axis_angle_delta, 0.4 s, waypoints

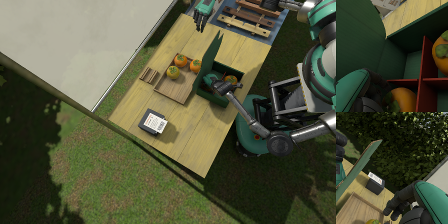R 599 -263 1075, 21 36 -91, 46 79 41, 9, tips 15 35 124, 24 59 126, 6 59 126, -10 40 66, -21 39 59. L 549 -41 858, 22 -3 -97, -19 98 -7, 52, tips 15 -1 125, 15 -91 125, 6 -45 63, -10 -43 55, -22 -42 51. Base. Camera 676 453 1809, 10 -33 -94, -99 -4 -10

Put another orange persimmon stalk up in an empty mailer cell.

right position: 4.9 1.1 -6.6; rotation: -0.40 0.48 -0.78 13.7; gripper: 5.3; thumb: 0.0 -2.4 0.0; index: 0.0 2.4 0.0; middle: 0.0 2.4 0.0; ring: 0.0 0.0 0.0; little: 0.0 0.0 0.0
left position: -1.1 1.1 5.4; rotation: -0.76 0.61 0.23 1.2; gripper: 5.5; thumb: -0.1 0.2 0.0; index: 0.0 0.0 0.0; ring: 0.0 0.1 0.0; little: 0.0 0.0 0.0
base: 0.0 0.0 0.0
